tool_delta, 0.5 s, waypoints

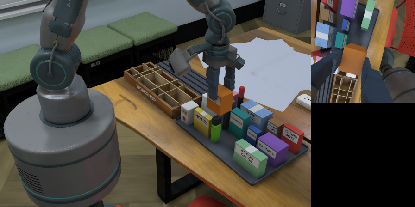R 160 588 870, 0 100 0, -83 0 -56, 51. Base. Camera 1556, -2 58 82, 100 3 0

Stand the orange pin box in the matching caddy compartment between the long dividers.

R297494516500499500497 B500500500
